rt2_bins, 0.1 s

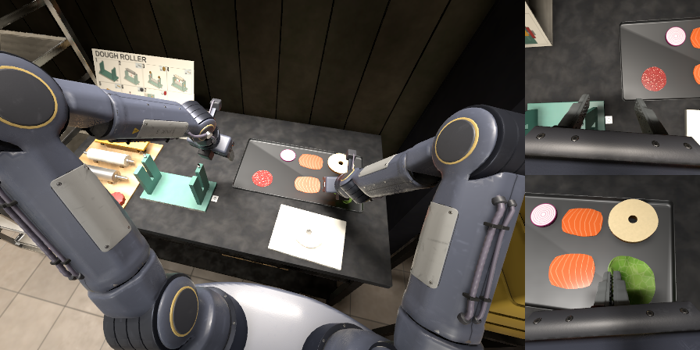R 558 -107 54, 56 11 -82, 20 -98 0, 3. L 501 264 179, 40 3 -91, -11 -99 -8, 69. Base. Camera 45 18 748, 58 14 -81, 24 -97 0

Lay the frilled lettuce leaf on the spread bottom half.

0 128 128 131 128 128 128 242 128 128 128 128 128 128 96 128 128 128
